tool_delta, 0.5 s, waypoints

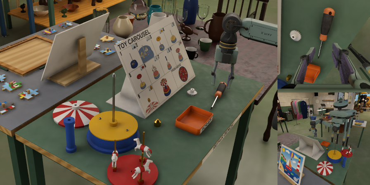R 368 748 1323, -2 99 -10, 98 0 -20, 50. Base. Camera 835, 2 52 85, 100 -4 0

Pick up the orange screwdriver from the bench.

R582513503505482525500 B500500500
